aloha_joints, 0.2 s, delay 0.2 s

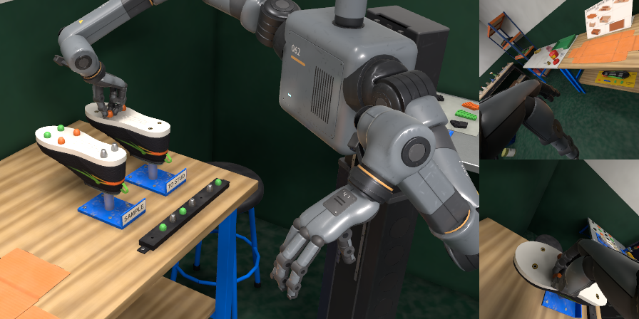R joints 87 86 -118 75 -80 93 -25, 429 -525 198, 1 -1 -100, -91 -42 -1, 8, tips 16 33 124, 24 57 125, 6 59 124, -14 43 57. L joints -6 51 42 131 65 -102 10, 413 473 382, 0 0 -100, -100 0 0, 96, tips 17 13 122, 29 -106 123, 6 -107 125, -18 -107 121. Torso joints 747. Base. Camera 879 1078 978, -42 -77 -49, -89 45 5
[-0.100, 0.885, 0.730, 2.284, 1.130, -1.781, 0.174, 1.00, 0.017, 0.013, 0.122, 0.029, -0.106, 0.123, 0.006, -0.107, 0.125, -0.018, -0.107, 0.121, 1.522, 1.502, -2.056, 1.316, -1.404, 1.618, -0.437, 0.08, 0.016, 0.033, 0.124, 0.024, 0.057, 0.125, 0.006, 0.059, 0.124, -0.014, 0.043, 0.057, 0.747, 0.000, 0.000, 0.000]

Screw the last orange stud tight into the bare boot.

[-0.099, 0.887, 0.731, 2.284, 1.132, -1.784, 0.175, 1.00, 0.017, 0.013, 0.122, 0.029, -0.106, 0.123, 0.006, -0.107, 0.125, -0.018, -0.107, 0.121, 1.348, 1.464, -2.038, 1.013, -0.833, 1.684, 0.127, 0.00, 0.018, 0.046, 0.120, 0.023, 0.051, 0.123, 0.006, 0.053, 0.122, -0.013, 0.043, 0.057, 0.746, 0.000, 0.000, 0.000]
